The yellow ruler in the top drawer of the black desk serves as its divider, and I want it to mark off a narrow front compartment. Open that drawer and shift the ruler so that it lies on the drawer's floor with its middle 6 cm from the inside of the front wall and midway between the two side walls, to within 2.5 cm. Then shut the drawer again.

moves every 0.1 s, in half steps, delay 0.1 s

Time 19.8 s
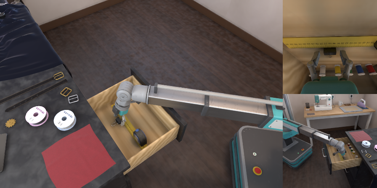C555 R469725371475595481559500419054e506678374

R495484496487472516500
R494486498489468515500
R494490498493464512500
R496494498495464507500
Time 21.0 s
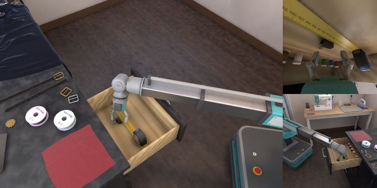C555 R471721368492588452599500483054e499678384

R526500478502462501500
R526500480502464501500
R526500480502464501500
R527500483502462501500
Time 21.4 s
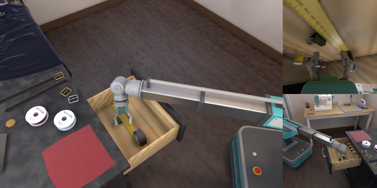C555 R476721364504588453599501512054e498678380

R526500485503462499500
R525500487503462499500
R525500487503464499500
R522500488503470499500
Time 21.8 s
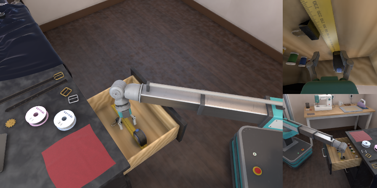C555 R482722360518589457592501540054e498678375

R517498490500476500500
R514498493500482500500
R508500497502490501500
R505500498500494500500
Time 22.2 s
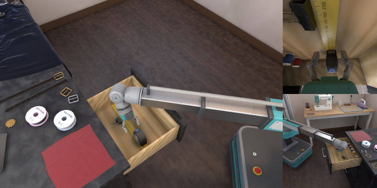C555 R486722358526589462582500557054e498678371

hold
R500500500
hold
R501500498
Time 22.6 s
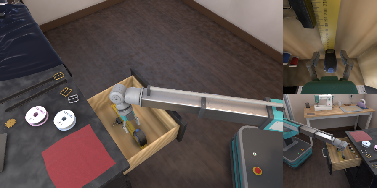C555 R487722358527589463581501559054e498678370

R511498483500504500500
R525498467
R534498454502504501500
R534500449502504501500
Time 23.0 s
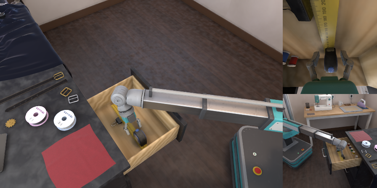C555 R489722354526589462582500557054e501678367

R528500460
R518500473
R510498487
hold
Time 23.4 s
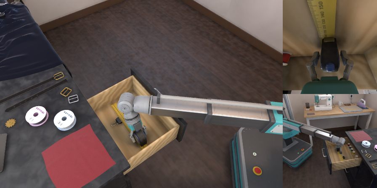C555 R495722345525589462583500556054e508678359

hold
hold
R500498500500500500460
R500498500500500500460
R500500500500500500460
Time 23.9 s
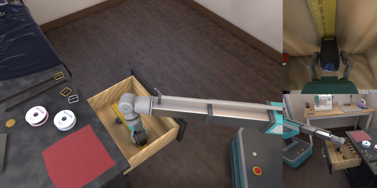C555 R496722345525589462583500556053e508678359

R500500500500500500460
R500500500500500500460
hold
hold
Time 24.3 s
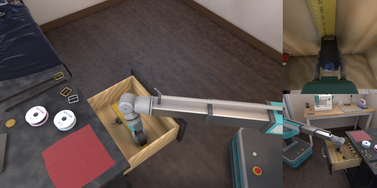C555 R496722345525589462583500556032e508678359

hold
R500500500498500499500
R497496497495500496500
R493490495490500494500
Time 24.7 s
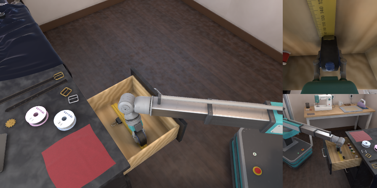C555 R496722345525589462583500556032e508678359

R483488489490500494500
R473490482493500495500
R468496478498500499500
R472500480503500503500
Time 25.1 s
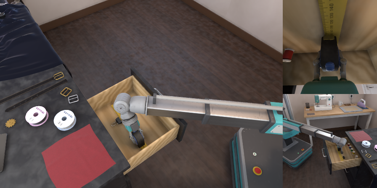C555 R492720342529585457583500556032e502678359

R480506485510500506500
R488510493514500508500
R493510495510500506500
R498506499507500505500
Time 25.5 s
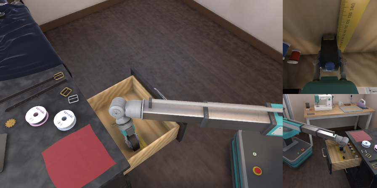C555 R487721339526589462583500556032e499678354

hold
hold
hold
R500502500502500501538
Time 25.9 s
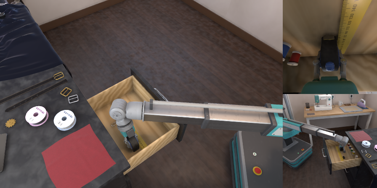C555 R487722339524590464583500556032e500678353

R498502504
R494502508
R488502519
R474502537502500501500
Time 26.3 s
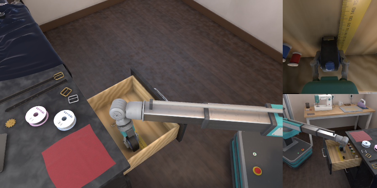C555 R486722340524591465583500556045e499678353

R466504555507500505500
R478512573517500511500
R497516581525500517500
R507516568530500521500
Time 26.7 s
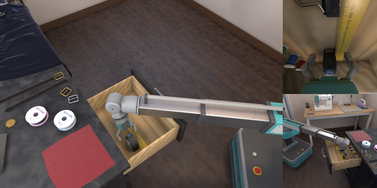C555 R481724351520593471583500556070e496678361

R506512544532500522500
R504508528529500519500
R502504516522500514500
R501502509515500511500
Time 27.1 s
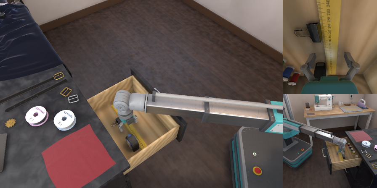C555 R482727363506600492583500556070e504678362

R501500503510500506500
R500500500
hold
hold
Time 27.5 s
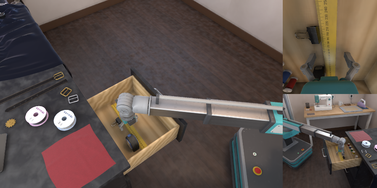C555 R482727364500600500583500556070e506678360

hold
R500500500500500500471
hold
hold
hold
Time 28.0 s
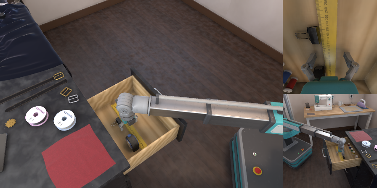C555 R482727364500600500583500556066e506678360

hold
hold
hold
hold
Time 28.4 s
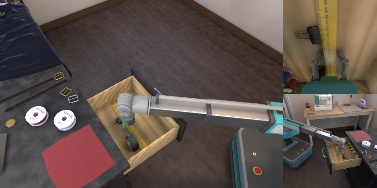C555 R482727364500600500583500556041e506678360

R505500504
R511500509
R522498516
R533500520
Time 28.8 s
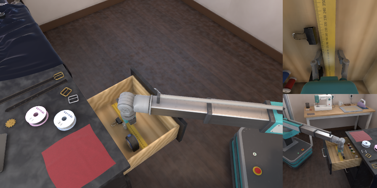C555 R483727365500600500583500556041e507678360

R543500527500498500500
R547500533
R546500534500498500500
R540500528
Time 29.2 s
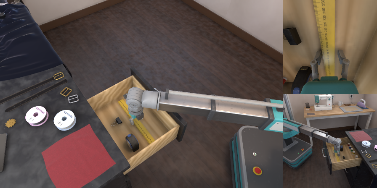C555 R493727372500600500582500557041e516678365

R530500521
R518500514
R508498508495500496500
R499498502483500489500
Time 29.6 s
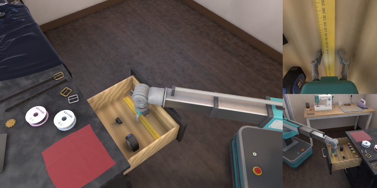C555 R498727375500600499582500557041e522678370

R496496500475500483500
R496492500472500480500
R497486501472500480500
R497484501474498480500
